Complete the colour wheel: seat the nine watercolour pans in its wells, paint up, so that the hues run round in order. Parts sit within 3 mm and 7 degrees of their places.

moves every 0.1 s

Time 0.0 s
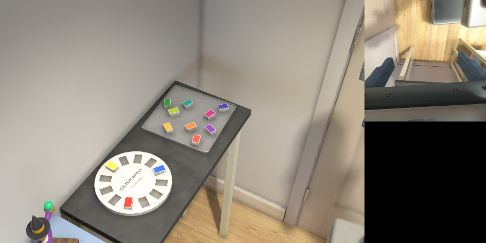C546 R607694448499600500465500407110e624616364

hold
B505500500
B518500500
B534500500
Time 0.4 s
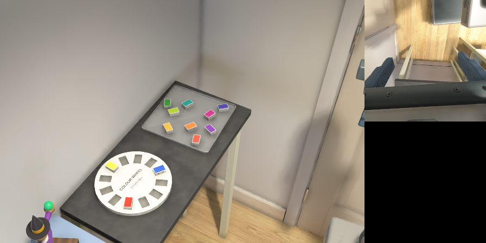C546 R605694448499600500465500407110e621616365

B547500500
B553500500
B551500500
B542500500
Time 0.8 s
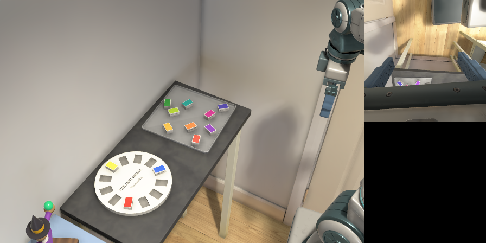C546 R583694457500600500465500406110e602616372

B528500500
B512500500
hold
hold
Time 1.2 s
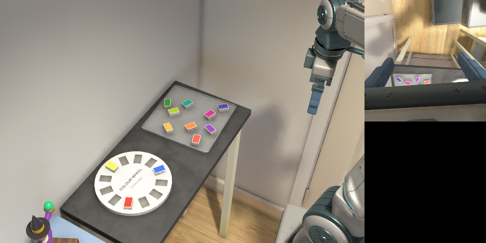C546 R579694459499600500465500406110e595616375

hold
hold
hold
R500500500500500500460
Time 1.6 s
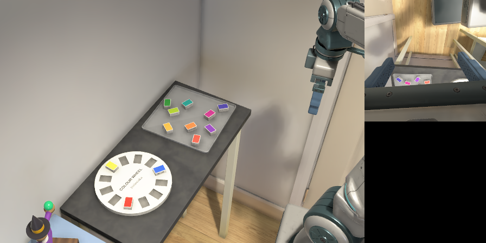C546 R579694459499600500465500406104e595616375

R497500504500502500460
R494500508500505500460
R489500516500509500474
R484502522500511500500
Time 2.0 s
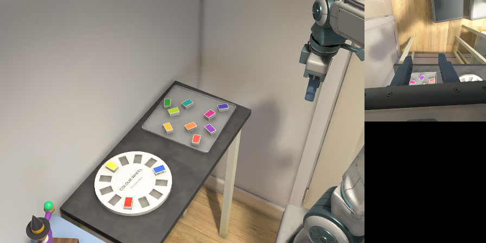C546 R575694463499600500456500410044e591616378

R480507528500512500500
R479512530500512500500
R478521531500513500500
R478528532501513500500
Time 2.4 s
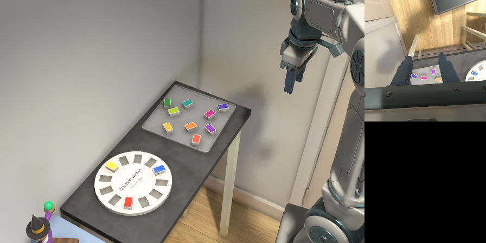C546 R566700476499600499440499420044e578615391

R478534532501512500500
R478536531501512500500
R478538531501512500500
R478538531501512500500
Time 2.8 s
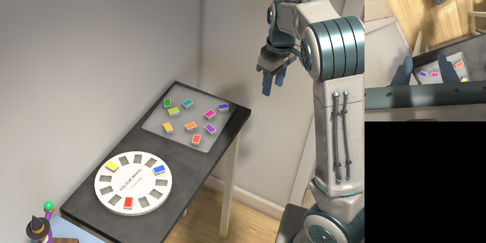C546 R556716489500600500427500431044e561620408

R479538531500512500500
R479537531500512500500
R478537532501512500500
R478538531501512500500
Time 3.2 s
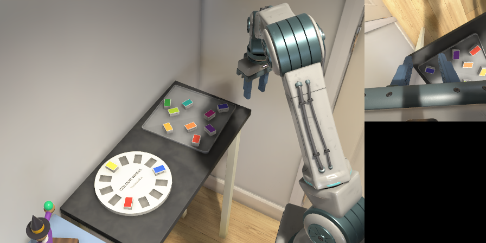C546 R547731502500600500416500445044e548630424

R478538531501512500500
R478538531500512500500
R478537531500512500500
R478536530501512500500
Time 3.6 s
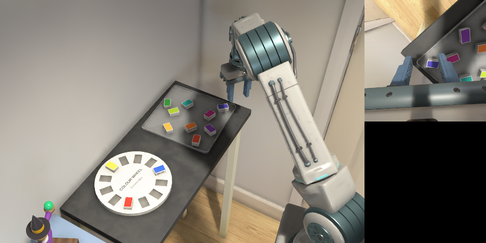C546 R538747515501600499408500461044e538644438

R479533528501512500500
R482528524501512501500
R488520518501510501500
R493512511501506500500
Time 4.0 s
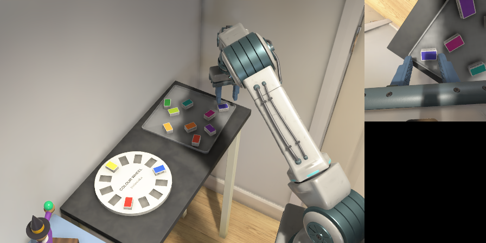C546 R531758525500600500403500476044e533657447

R496505504500503500500
hold
hold
hold
hold
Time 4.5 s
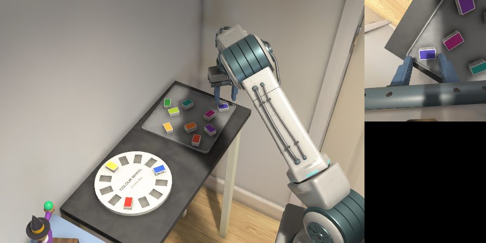C546 R530759525500600500402500478044e533659448

R498512501e495508502
R497523502
R497524502
R499515501
